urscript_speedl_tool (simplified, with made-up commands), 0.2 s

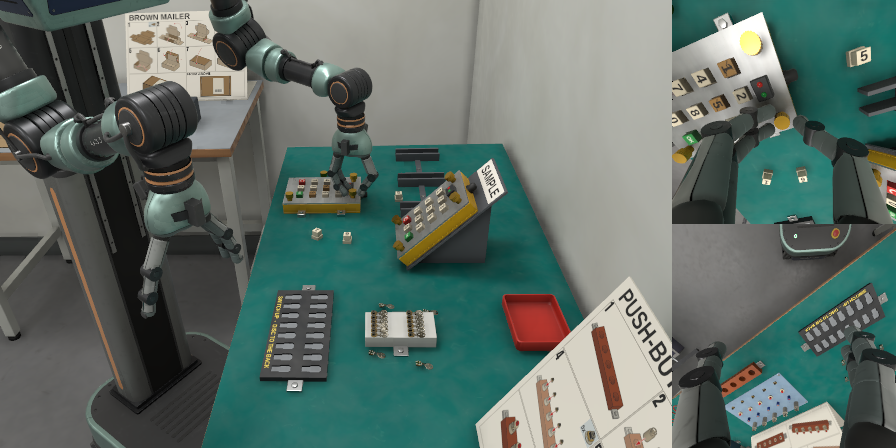R -219 477 628, 0 100 0, 61 0 80, 126, tips 0 -75 146, 12 74 147, -12 74 147. L 13 627 1133, 0 100 0, 91 0 -42, 19, tips 0 19 145, 12 -17 146, -12 -17 147. Base. Camera 679, -2 54 84, 100 4 0

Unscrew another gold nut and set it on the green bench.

right: speedl(in_tool([0.000, 0.000, 0.000, 0.00, 0.00, 0.00]), a=5)
right: rq_move(0)
right: set_thumb([0.000, 0.000, 0.000])
right: set_index([0.000, 0.000, 0.000])
right: set_middle([0.000, 0.000, 0.000])
left: speedl(in_tool([0.000, 0.000, 0.000, 0.00, 0.00, 0.00]), a=5)
left: rq_move(233)
left: set_thumb([0.000, -0.019, 0.000])
left: set_index([0.000, 0.019, 0.000])
left: set_middle([0.000, 0.031, -0.005])
set_base([0.000, 0.000, 0.00])
